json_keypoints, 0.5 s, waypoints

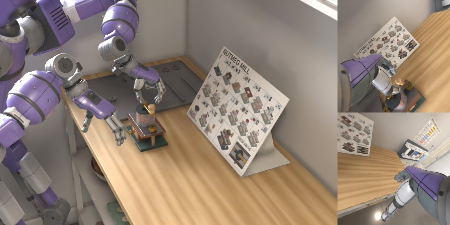R 457 -154 264, 0 0 -100, 100 0 0, 96, tips 15 -12 123, 21 106 124, 4 106 125, -13 107 122. L 464 168 194, 2 4 -100, -87 -50 -4, 34, tips 15 -23 124, 24 -71 125, 6 -71 125, -10 -40 66. Base. Camera 1070 -1249 1120, -30 79 -54, 94 35 0
{"right": {"points": [457.5, -154.0, 384.2, 399.5, -154.3, 264.2, 515.5, -154.1, 264.2], "thumb": [14.9, -12.0, 123.1], "index": [21.1, 105.7, 124.2], "middle": [4.0, 106.3, 125.3], "ring": [-12.5, 106.7, 121.6]}, "left": {"points": [461.8, 162.9, 314.0, 441.2, 154.4, 193.1, 487.7, 181.0, 195.2], "thumb": [15.3, -22.5, 123.8], "index": [24.0, -71.3, 125.3], "middle": [6.5, -71.0, 125.4], "ring": [-9.8, -40.0, 65.9]}, "base": [0.0, 0.0, 0.000]}

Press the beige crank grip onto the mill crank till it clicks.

{"right": {"points": [457.7, -154.0, 383.9, 399.7, -154.3, 264.0, 515.7, -154.1, 263.9]}, "left": {"points": [426.2, 126.8, 365.6, 405.3, 118.4, 244.7, 452.1, 145.0, 246.8], "thumb": [15.4, -22.4, 123.9], "index": [24.0, -71.1, 125.2], "middle": [6.4, -71.0, 125.4], "ring": [-9.8, -40.0, 66.0]}}
